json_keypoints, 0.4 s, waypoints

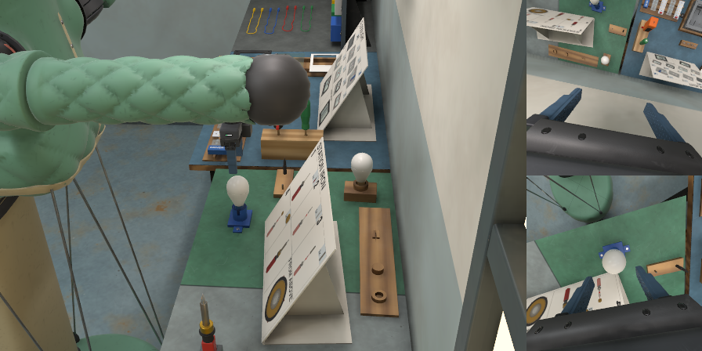R 475 163 193, 0 0 -100, 3 100 0, 74. L 821 362 639, 0 0 -100, 0 100 0, 110. Camera 718 -1155 1037, -11 82 -56, 99 10 -4
{"right": {"points": [474.7, 162.6, 313.0, 473.2, 115.7, 193.1, 476.1, 209.3, 193.0]}, "left": {"points": [821.5, 362.3, 759.1, 821.3, 427.2, 639.0, 821.3, 297.2, 639.1]}}

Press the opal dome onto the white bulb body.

{"right": {"points": [474.6, 162.1, 337.9, 473.1, 115.3, 217.8, 475.8, 209.0, 217.9]}, "left": {"points": [821.5, 362.1, 758.9, 821.3, 427.1, 638.9, 821.4, 297.1, 638.9]}}
